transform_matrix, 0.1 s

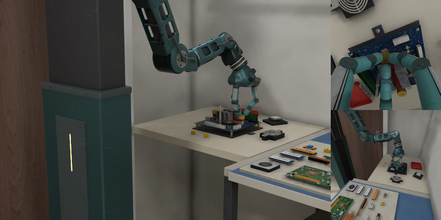R 521 -65 74, -1 1 -100, -56 83 1, 13, tips 0 -15 152, 12 7 152, -13 7 152. Base. Camera -990 -1037 496, 73 64 -23, 66 -75 -1
matrix: -0.827 -0.562 -0.005 0.521 -0.562 0.827 0.006 -0.065 0.001 0.008 -1.000 0.074; gripper: 0.013; thumb: 0.000 -0.015 0.152; index: 0.012 0.007 0.152; middle: -0.013 0.007 0.152
base: 0.000 0.000 0.000

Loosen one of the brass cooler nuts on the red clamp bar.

matrix: -0.997 -0.081 0.000 0.522 -0.081 0.997 0.000 -0.064 0.000 0.000 -1.000 0.075; gripper: 0.014; index: 0.014 0.007 0.152; middle: -0.013 0.007 0.153
